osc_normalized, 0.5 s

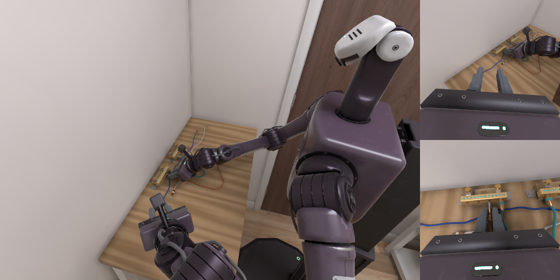R 593 88 31, 72 18 -67, 24 -97 0, 10. L 416 352 236, 71 -50 -50, -57 -82 1, 28. Base. Camera 153 578 730, 37 -70 -61, -87 -49 3

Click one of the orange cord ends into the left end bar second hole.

[0.021, 0.001, -0.009, -0.034, 0.132, -0.002, 1.00, 0.000, 0.000, 0.000, 0.000, 0.000, 0.000, 0.50, 0.000, 0.000, 0.000]
